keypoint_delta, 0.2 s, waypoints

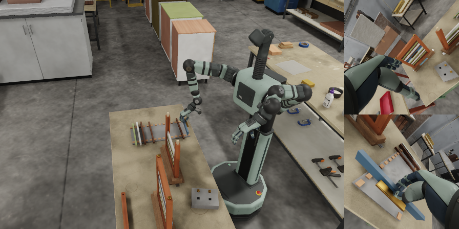R 117 1332 1659, 0 100 -1, -98 -1 -20, 7, tips 13 29 104, 20 49 105, 5 49 105, -8 34 49. L 342 846 934, 1 100 0, 98 -1 22, 81, tips 13 10 103, 18 -89 104, 3 -89 105, -11 -90 102. Base. Camera 1422, 1 61 79, 100 -2 0

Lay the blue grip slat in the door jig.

R477459443511498500526501505t501513496i499494498m500494497r500501498 L500500499501501501501500501 B500500500
